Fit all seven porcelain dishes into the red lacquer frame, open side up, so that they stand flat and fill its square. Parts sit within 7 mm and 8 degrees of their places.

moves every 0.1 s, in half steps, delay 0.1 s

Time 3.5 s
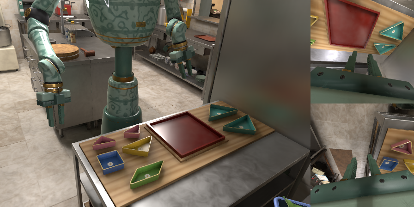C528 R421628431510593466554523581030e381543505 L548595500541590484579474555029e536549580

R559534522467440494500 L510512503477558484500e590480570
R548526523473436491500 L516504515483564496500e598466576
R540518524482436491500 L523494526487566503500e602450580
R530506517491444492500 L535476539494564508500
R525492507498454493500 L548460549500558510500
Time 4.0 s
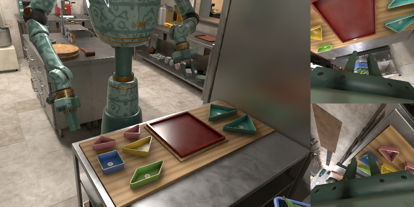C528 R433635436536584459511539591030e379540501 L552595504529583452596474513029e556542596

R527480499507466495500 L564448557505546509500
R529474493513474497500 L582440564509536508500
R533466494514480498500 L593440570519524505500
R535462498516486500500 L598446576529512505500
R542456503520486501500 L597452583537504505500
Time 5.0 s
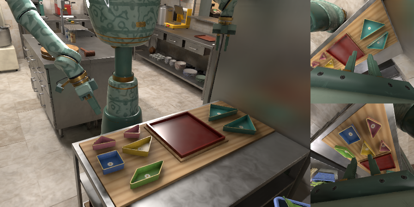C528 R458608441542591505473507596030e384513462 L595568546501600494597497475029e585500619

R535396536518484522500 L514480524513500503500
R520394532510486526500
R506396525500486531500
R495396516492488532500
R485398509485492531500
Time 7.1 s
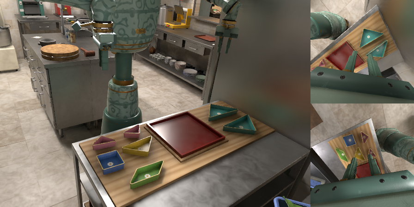C528 R459573448500600500458500591030e388505453 L597575548500600500597500475029e585507619

R499550502e500548500 L500550500e500548500
R500546500e500546500 L500544500e500544500
R500542500e500544500 L499542502e500542500
R499536502e500540500 L499538502e502540501
R499538502e498540499 L499538502e502542501
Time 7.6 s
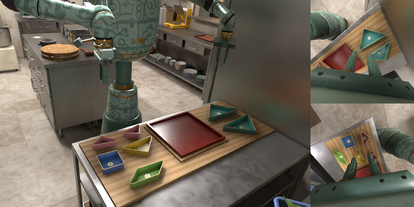C528 R459587448500600500458500591030e388519453 L597589548500600500597500475029e585522619

R500546500e500544500 L500544500e500546500
R500540500e500540500 L500540500e500540500
R500536500e500538500 L500536500e502538501
R499536502e498538499 L499536502e502538501
R499538502e500540497 L499538502e503540500
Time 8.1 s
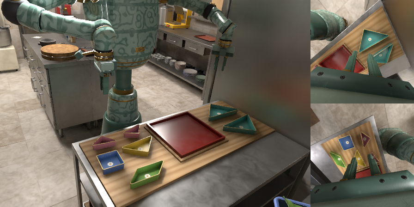C528 R459598448500600500458500591030e388530453 L597600549500600500597500475029e585533619

R500540500e500542497 L500542500e503544500
R500544500e501546498 L500546500e503548500
R500546500e500546500 L500544500e502546501
R500544500e500544500 L499542502e503544500
R500542500e500540497 L499542502e503542500
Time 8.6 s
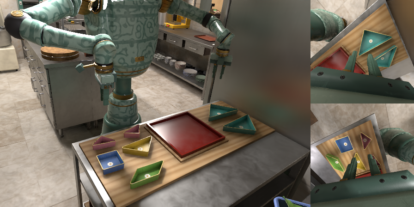C528 R459610448500600500458500591030e388542452 L597612548500600500597500475029e586545619

R499544502e500542497 L502544501e503544500
R499544502e500544497 L500546500e503546500
R500542500e500544497 L500544500e503544500
R500542500e500544497 L500542500e503544500
R499542502e500544497 L500540500e503544500
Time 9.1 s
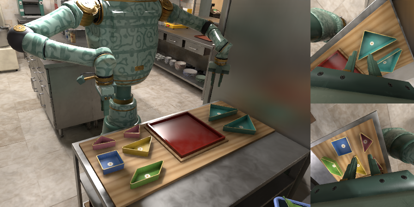C528 R459621448500600500458500591030e388554451 L597624548500600500597500475029e587557619

R499544502e500542497 L499542502e503544500
R500542500e500542497 L499542502e503542500
R500540500e500540497 L500540500e504540498
R500538500e500538497 L500540500e504540498
R498536499e500536497 L499538502e504538501
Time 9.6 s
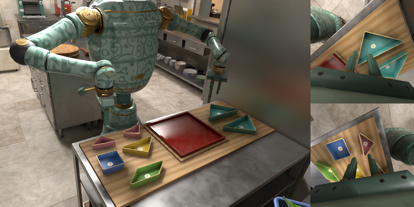C528 R459633449500600500458500591030e388565451 L597635548500600500597500475029e588568619

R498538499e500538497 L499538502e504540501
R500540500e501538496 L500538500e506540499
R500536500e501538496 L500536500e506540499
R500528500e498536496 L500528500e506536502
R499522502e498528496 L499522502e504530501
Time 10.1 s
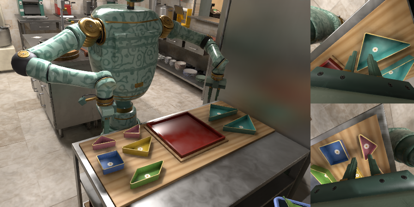C528 R459642448500600500458500591030e388575450 L597645548500600500597500475029e589579619

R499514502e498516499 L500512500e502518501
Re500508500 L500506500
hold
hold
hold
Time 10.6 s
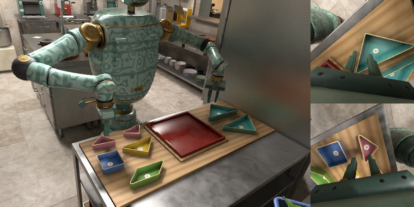C528 R459644448500600500458500591030e388577449 L597647548500600500597500475029e589581619

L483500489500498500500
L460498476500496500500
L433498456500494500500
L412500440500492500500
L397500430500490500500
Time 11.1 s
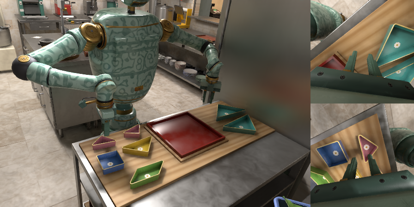C528 R459644448500600500458500591030e388578449 L584647539500600500598500479029e590585611

L391500428500490500500
L388500425502490501500
L393502426500490503500
L393504426499490502500
L391504428500488500500
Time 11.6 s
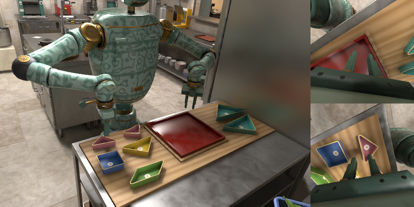C528 R459644448500600500458500591030e388578449 L554648519500600500599500489029e588592583

L391504428500490500500
L393508426499490502500e445520394
L393510426499490502500e434522398
L388510425499490502500e424516400
L390510426497490500500e418512408
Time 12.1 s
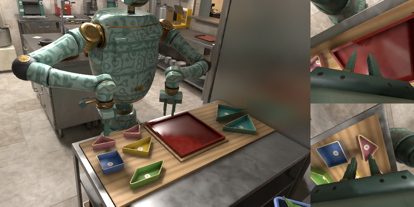C528 R459644448500600500458500591030e388578449 L525650498500600501600500499029e572596552

L391512428497490500500e409510419
L394514430499490502500e403508426
L402512434499490502500e402506439
L425510450499492502500
L451506465
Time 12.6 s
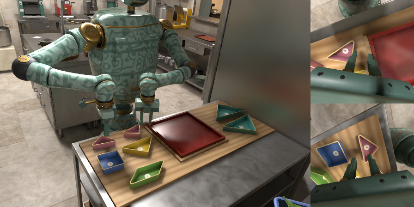C528 R459644448500600500458500591030e388578449 L498653481500600501600500507029e547597533

L477502484496498502500
hold
hold
L502500501500500500500
hold
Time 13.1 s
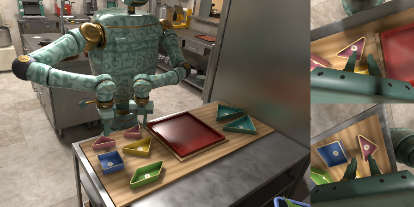C528 R459644448500600500458500591030e388578449 L495654478500600500600500508029e544598532

L500502500
L501506498
L501510498
L501520498
L500530500
L500532500
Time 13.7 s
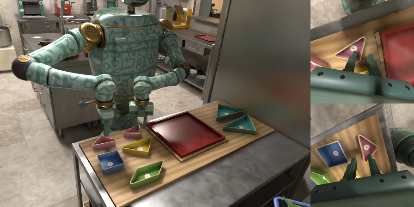C528 R459644448500600500458500591030e388578449 L496657478500600500600500508029e542600533

L500530500
L499520502500500500500
L500510500
L500504500
hold
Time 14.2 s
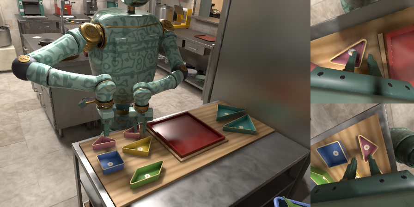C528 R459644448500600500458500591030e388578449 L496663478500600500600500508029e541602534

hold
L499500502500500500470
hold
hold
hold
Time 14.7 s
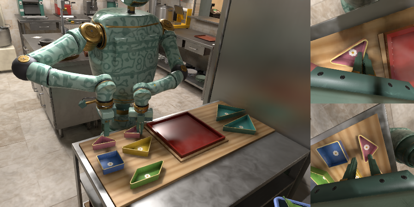C528 R459644448500600500458500591030e388578449 L495663478499600500600501508004e541602534

L503498500
L502488501502500501500
L502472501500500503500
L499450502500500510500
L500444500500500510500
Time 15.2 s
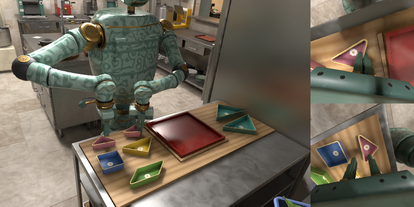C528 R459644448500600500458500591030e388578449 L495658478497600500600503508003e544600534

L500454500500500510500
L499470502
hold
hold
hold
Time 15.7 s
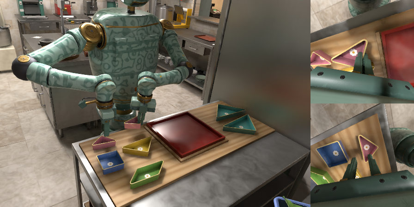C528 R459644448500600500458500591030e388578449 L495650478491600500599509508003e547597533

hold
L519498505500502500500
L540498511499504502500
L569498520500508503500
L594498527502512501500
L609498531500516500500e570504554
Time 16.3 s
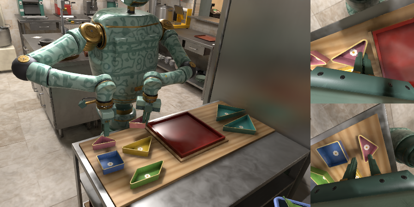C528 R459644448500600500458500591030e388578449 L506650481490600500599510504003e558598540

L612500534500516500500e566504558
L614502533500516500500e562502560
L614504533500516500500e555498560
L609506531503514500500e546498558
L600506529503514500500
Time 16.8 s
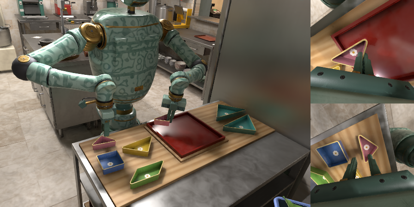C528 R459644448500600500458500591030e388578449 L534650489490599500599510490003e571598553

L578504524500510500500
L554502516498506499500
L525502507
hold
L500498500
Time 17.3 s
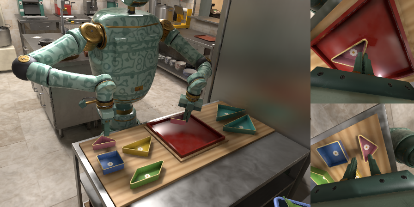C528 R459644448500600500458500591030e388578449 L552652494490599502598510482003e578598563

hold
hold
hold
R497508500 L500504500
R494518498500502500500 L500512500502502501500
R494534498 L500524500
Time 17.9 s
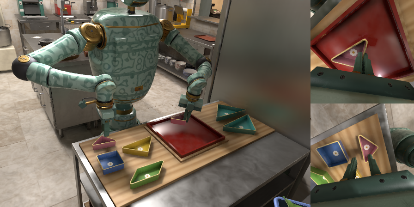C528 R459645448500600500458500591030e388578449 L552652494490600502598510482003e578598563

R497548500 L500530500500500500500
R499554502 L500534500
R499548502 L500528500
R499534502 L499520502
R499518502500500497500 L497510500
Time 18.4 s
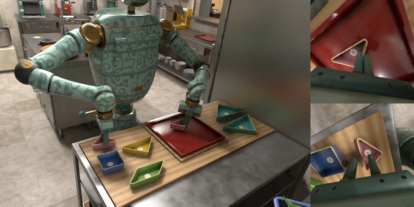C528 R458657448499600500459500591030e389583450 L553660494490599503598510482003e575602563

L500504500
R500502500
hold
R502498501500500500469 L499500502500500500513
hold
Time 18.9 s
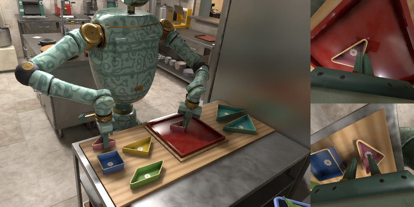C528 R458660448501600500459500591026e389584451 L552661494490599502598510482003e575602563

hold
L500500500
L500498500
R500492500502500501500 L500490500
R500478500503500503500 L500482500
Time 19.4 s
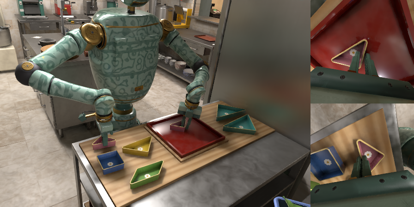C528 R458659448500600501459499591003e389583450 L552661494490599502598510482016e575602563

R500462500507500503500 L500470500
R499450502509500505500 L502462501
R497452500509500505500 L500466503
R498464499507500503500 L499476502
R500480500 L500488500
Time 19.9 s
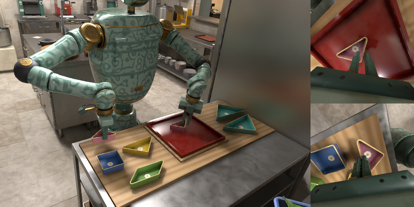C528 R458650448497600507459493591003e389580449 L552654494490599502598510482016e577598562

R500492500502500501500 L500496500
hold
hold
R516500503500510500500 L513498513
R537498505500520500500 L527496527500500497514
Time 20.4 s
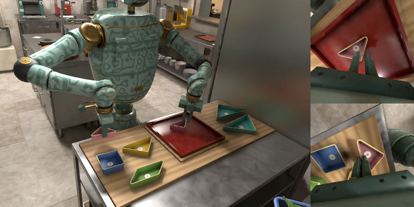C528 R458647448496600509460491591003e390580449 L553652494490599502598510482016e578598563

R565496506500532500500 L548494546500502497500
R588496509500544500500 L562494563500504497500e530496568
R601496509500552500500 L573494572500504497500e530496581
R605494510498556499500 L575496576500502497500
R606496511498556499500 L576496574500502497500
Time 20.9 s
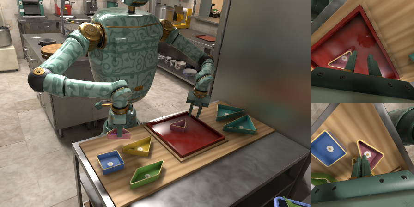C528 R479647450499600510497490599003e410589443 L568651509493600502598507479030e586596582

R609496511498556499500 L578498578499504494500
R608498510501556498500 L578502578
R605500510500556497500 L578506576500502497500
R608502510498558499500 L578506576499504494500
R606500509498556499500 L575508576
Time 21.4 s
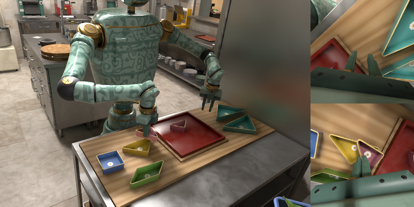C528 R508647452504600508548491587003e437592443 L589651530497600501597504477030e589591604

R602500508500554497500 L575510573500502497500
R592502507500550497500 L568510568498502496500
R572502507500538497500 L551508551498502496500
R549500503500526497500 L534504535500502497500
R522500502 L517500517
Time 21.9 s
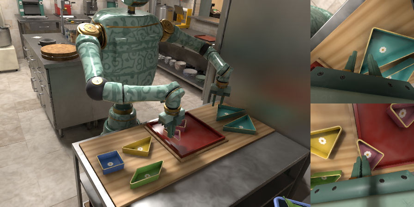C528 R532647454507600506580491559003e457592448 L606654547500600500597500474030e588587617

R506500499498504499500
hold
hold
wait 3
L497498500
hold
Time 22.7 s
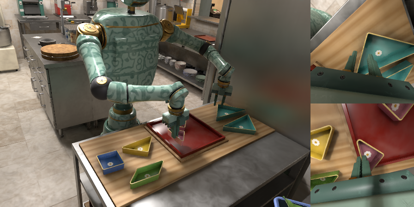C528 R534648454508600505582491556003e458592449 L608654549500600500597500474030e588587617

hold
R498504499502500501500 L499504502
R498512496 L499510502
R500524497503502500500 L500520500500502500500
R501532498 L502528501
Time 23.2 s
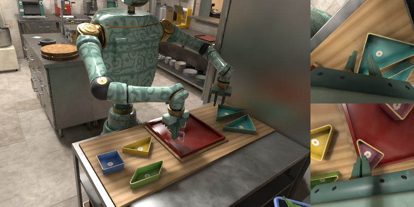C528 R534650453508600506582491556003e458593449 L607655549500600500596500474030e588587617

R500534500500500500500 L502530501
R500530500 L499526502
R499520502 L497518500
R499510502 L498510499
R499504502 L500504500
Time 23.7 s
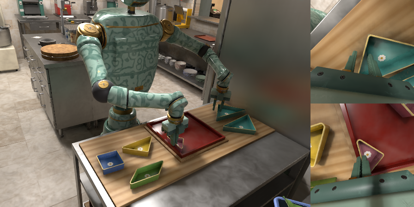C528 R534658453507600506582490556003e458597451 L608662549500600500596500473030e587590616

hold
hold
R500500500500500500513 L499500502500500500470
hold
R499500502
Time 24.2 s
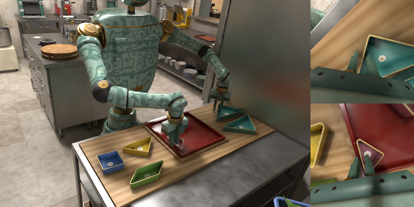C528 R534658453508600506582490556016e458597451 L608663549500600500596500473005e587590616

hold
L500498500
R498492499 L500488500500500500500
R498484499 L500476500497500497500
R500476500 L497460500497500495500
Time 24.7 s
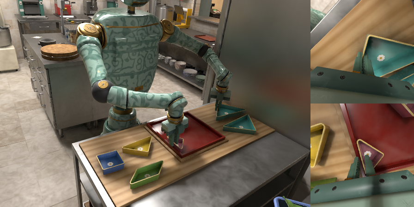C528 R534656453508600506582490556016e458596451 L608660549503600500596497473003e587589617

R500472500 L497448500496500492500
R500474500 L502450501498500490500
R497482500 L500460500498500493500
L501476498
R500496500 L501490498500500497500
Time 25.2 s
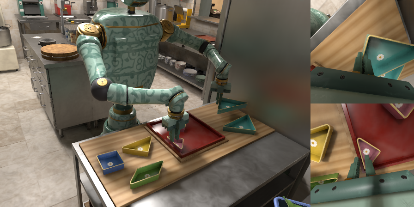C528 R534651453508600506582490556016e458594450 L608650549508600498596491473003e588584620

L500498500
hold
R497498500500498500500 L496498499
R485498496500492500500 L489496486
R471498492500482500514 L477496468
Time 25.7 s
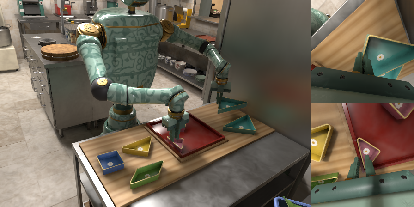C528 R533651453507600506581490558016e457594449 L607650548509600498596491473003e588585619

R447496486499470502500 L457496445
R428494481497458503500 L442494425498498499500
R416494476497452503500 L432494412
R410496474499448502500 L429496407498498499500
R410498474499448502500 L429496407498498499500
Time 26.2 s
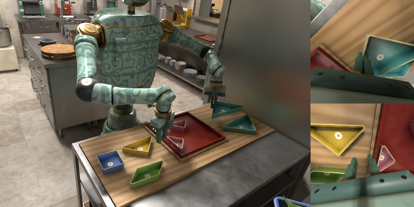C528 R515650448504600506554493584030e440593444 L592649528509600498596491475003e589592601

R410498474497446503500e424500492 L427496405498498499500
R410500474497446503500 L427496405498496499500
R410502474497448503500 L429498407
R412504472496448502500 L428498408498498499500e465516400
R412506472497448500500 L428498408498498499500
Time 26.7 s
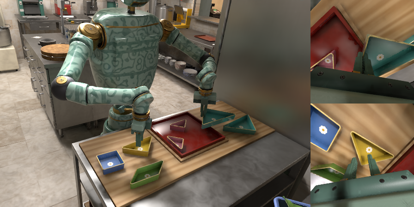C528 R491650440500600504507496600030e419591443 L573650502509600498597491478003e583597573

R412508475497448500500 L429500407498498499500
R415508475497448500500 L430500408498498499500
R416510476497450500500 L432500412497496497500
R422510478497454500500 L436500417
R440508482497464500500 L450500434
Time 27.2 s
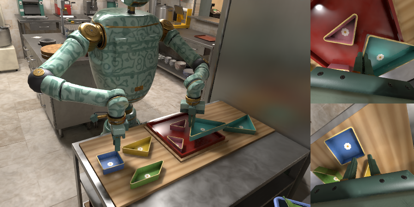C528 R470652434500600501465499594030e402587445 L556651480510600498598490481003e572597552

R460504489498476499500 L469500459
R481502495500488500500 L487500482497498500500
R494498501500496500500
hold
hold
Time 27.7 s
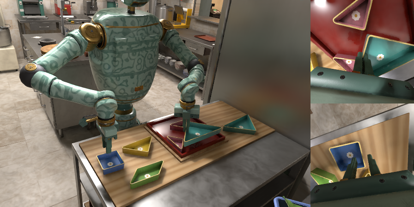C528 R463653432500600501450500587030e394584448 L550651472509600497598490482003e563596543

R500500500
L500498500501500498500
R499502502 L500500500
R499506502 L501506498500500497500
R497514500 L501516498
R499524502499502502500 L500526500
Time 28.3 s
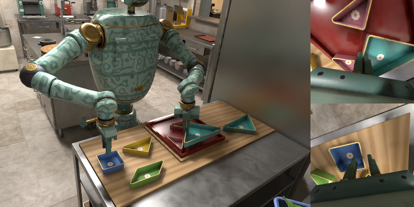C528 R463655432500600501451500587030e394585448 L550653471510599498598490482003e562596542

R499530502 L502532501
R499530502 L502532501
R499524502 L500526500
R499516502 L497514500
R500506500 L500504500
